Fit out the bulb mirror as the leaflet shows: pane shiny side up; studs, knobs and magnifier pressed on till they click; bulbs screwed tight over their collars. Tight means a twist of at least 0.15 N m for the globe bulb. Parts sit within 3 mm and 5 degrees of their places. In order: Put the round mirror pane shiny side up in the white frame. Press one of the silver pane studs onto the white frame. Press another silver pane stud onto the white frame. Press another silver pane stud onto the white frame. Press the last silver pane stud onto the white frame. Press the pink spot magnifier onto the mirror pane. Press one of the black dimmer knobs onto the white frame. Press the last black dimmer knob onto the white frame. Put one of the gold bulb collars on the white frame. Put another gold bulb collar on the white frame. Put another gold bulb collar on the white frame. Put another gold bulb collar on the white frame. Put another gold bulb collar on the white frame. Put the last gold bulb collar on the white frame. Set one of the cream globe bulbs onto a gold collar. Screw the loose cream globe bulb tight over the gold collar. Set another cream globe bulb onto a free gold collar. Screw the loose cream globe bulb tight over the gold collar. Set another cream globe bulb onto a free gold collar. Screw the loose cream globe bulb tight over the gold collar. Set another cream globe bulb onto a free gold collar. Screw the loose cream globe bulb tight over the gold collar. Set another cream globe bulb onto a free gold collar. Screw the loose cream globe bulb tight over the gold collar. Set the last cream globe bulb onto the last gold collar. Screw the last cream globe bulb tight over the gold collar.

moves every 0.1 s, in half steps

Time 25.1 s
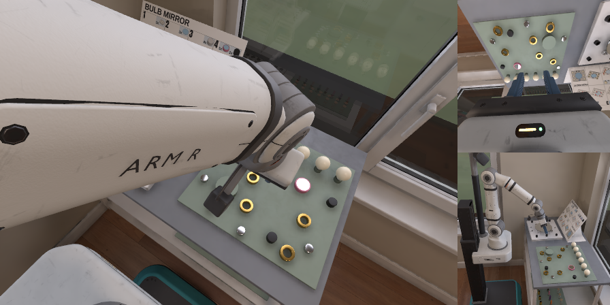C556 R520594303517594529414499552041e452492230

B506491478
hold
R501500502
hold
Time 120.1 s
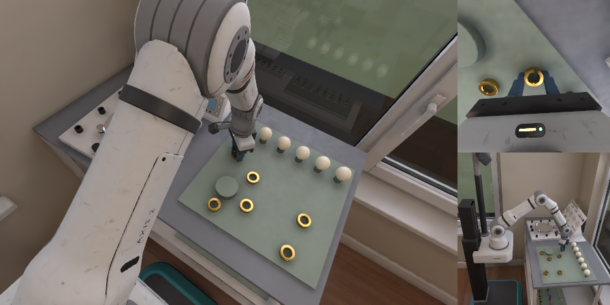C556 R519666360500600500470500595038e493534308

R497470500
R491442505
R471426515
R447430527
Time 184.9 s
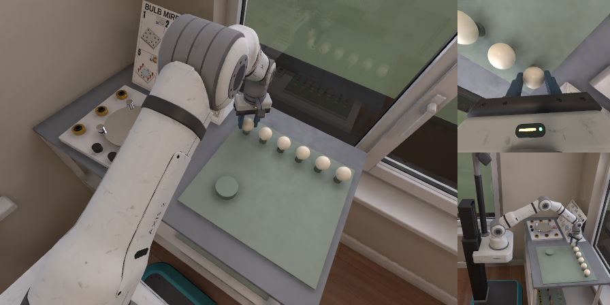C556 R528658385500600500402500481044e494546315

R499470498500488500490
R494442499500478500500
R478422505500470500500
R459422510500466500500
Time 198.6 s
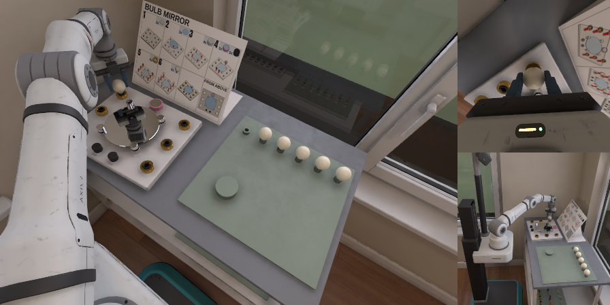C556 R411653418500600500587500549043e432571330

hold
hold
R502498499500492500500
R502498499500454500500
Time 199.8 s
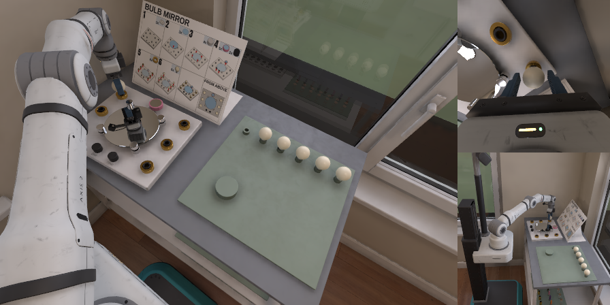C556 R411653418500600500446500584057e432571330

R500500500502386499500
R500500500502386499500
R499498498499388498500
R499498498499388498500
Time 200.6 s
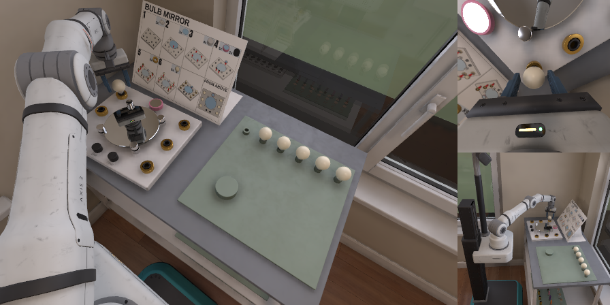C556 R411653418500600500415500448057e432571330

R500498500500388500500
R502500499500388500500
R502500499500388500500
R499498498500386500500
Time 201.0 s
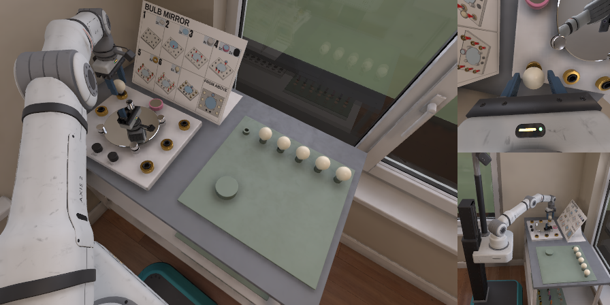C556 R411653417500600500481500402057e432571330

R500498500500386500500
R500500500502388499500
R500500500502388499500
R500498500500388497500
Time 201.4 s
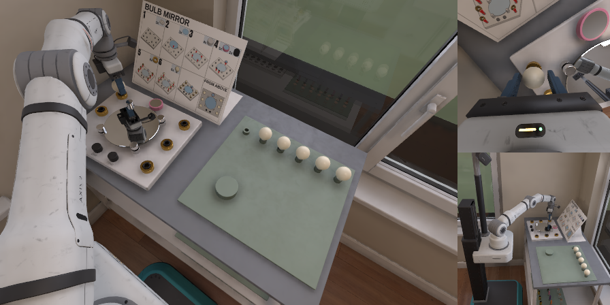C556 R411653418500600500568500426057e432570330

R500498500499388498500
R500500500500388500500
R500500500500394500460
R500500500500430500460
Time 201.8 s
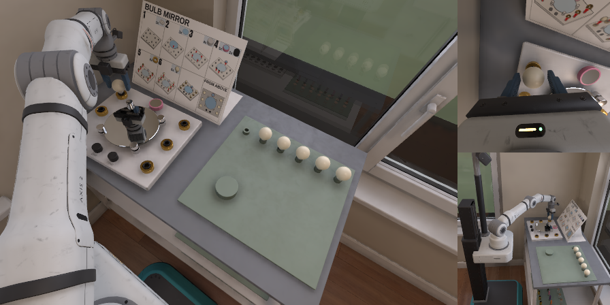C556 R411653418500600500600500495057e432571330

R500500500500470500460
R500500500500492500460
R500498500500498500460
R500498500500500500490
R500498500500500500490
R500498500500500500490
hold
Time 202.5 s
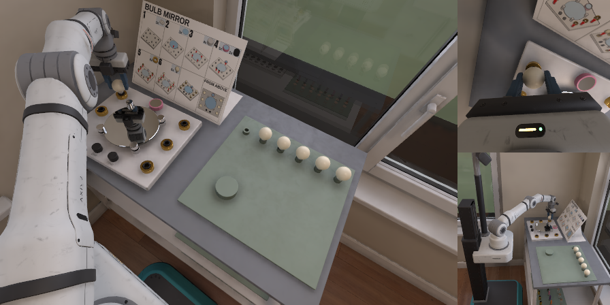C556 R411653418500600500600500502043e432571330

hold
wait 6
R500498500500546500500
R500498500500594500500
R500498500500612500500
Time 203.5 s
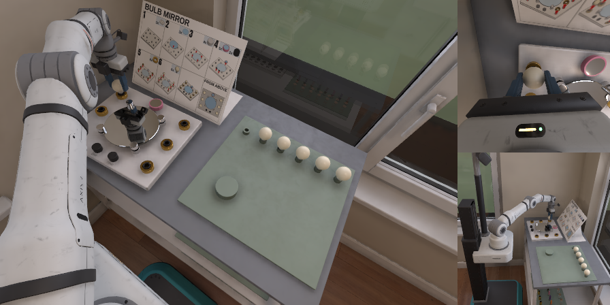C556 R411653418500600500595500469043e432571330

R500498500501612502500
R500498500501614502500
R500498500500614500500
R500498500500612500500
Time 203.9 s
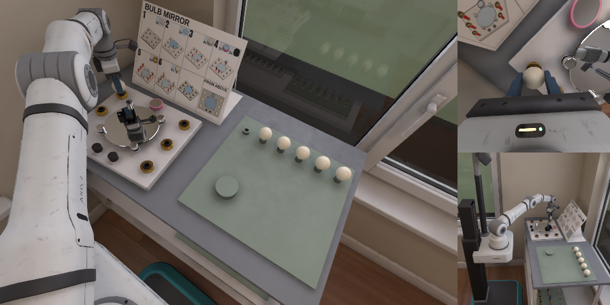C556 R411653418500600500532499405043e432571330

R500498500501612502500
R500498500501614502500
R500498500500614500500
R500498500500614500500
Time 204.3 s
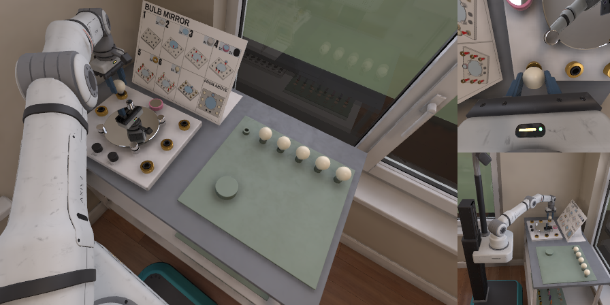C556 R411653418500600500451500413043e432571330

R500498500501612502500
R500498500501612502500
R500498500500614500500
R500498500500614500500
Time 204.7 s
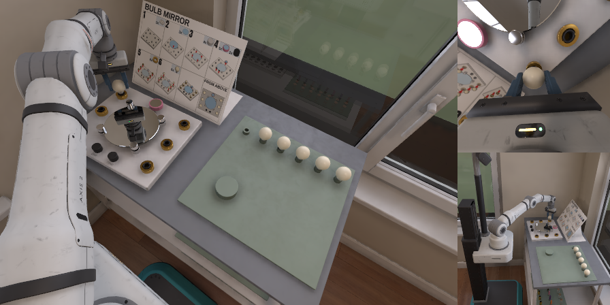C556 R411653418500600500403500477043e432571330

R500498500500614500500
R500498500501614502500
R500500500501612502500
R500500500501612502500
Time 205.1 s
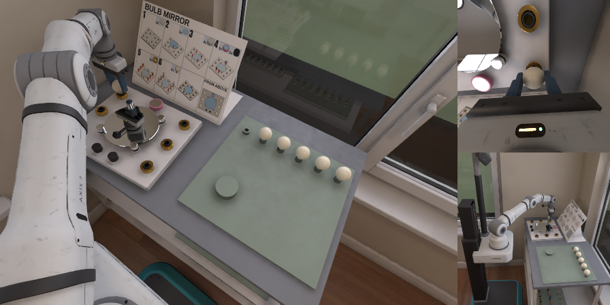C556 R411653418501600500418500557043e432571330

R500500500501614502500
R500500500501614502500
R500500500501614502500
R500500500501612502500
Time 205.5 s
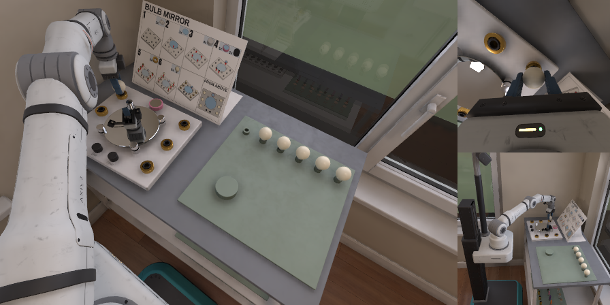C556 R411653418501600499487501599043e432572330

R500500500501612502500
R500500500501614502500
R500500500501614502500
R500500500500614500500
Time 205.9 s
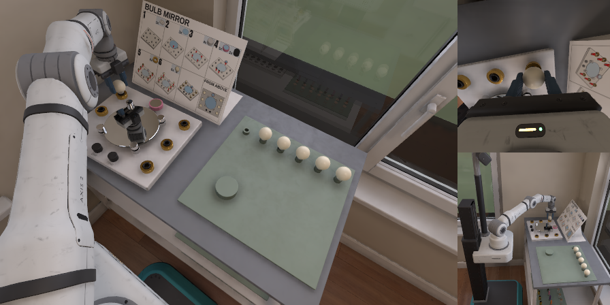C556 R411653418500600500564500577045e432571330

R500500500500606500500
R500500500502570499490
R500500500502528499490
R500500500500508500490
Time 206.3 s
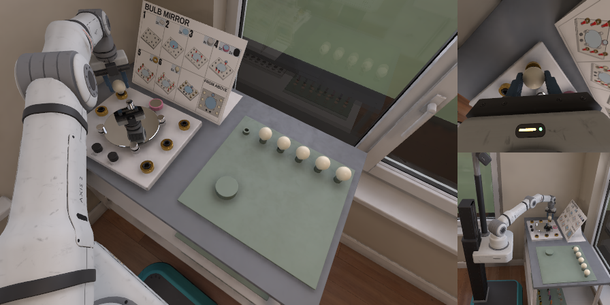C556 R411653418500600500589500546044e432571330

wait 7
R500502500
hold
hold
R500502500500502500514
R500502500500502500513
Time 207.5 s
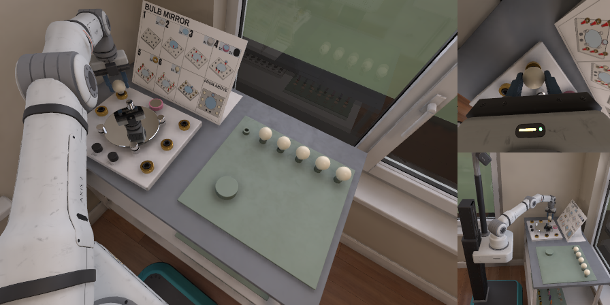C556 R411653418500600500589500546044e432571330

hold
hold
hold
hold
R500498500500476500500
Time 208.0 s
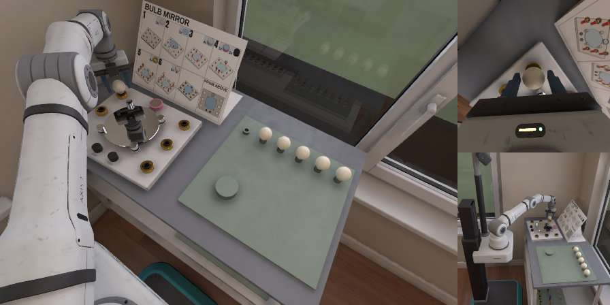C556 R411654418500600500589500545057e432572330

R500496500500432500500
R500496500500400500500
R500496500500388500500
R500496500500388500500
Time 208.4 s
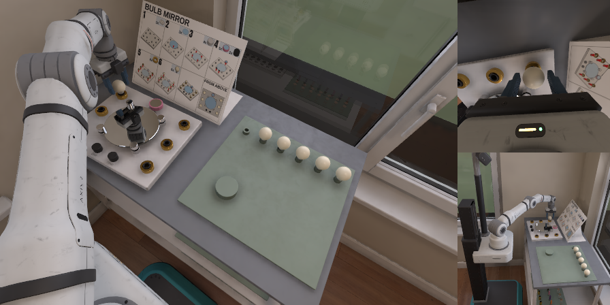C556 R411653418500600500545500589057e432571330

R500496500500388500500
R502480499500406500500
R502452499500438500500
R521440491500460500500
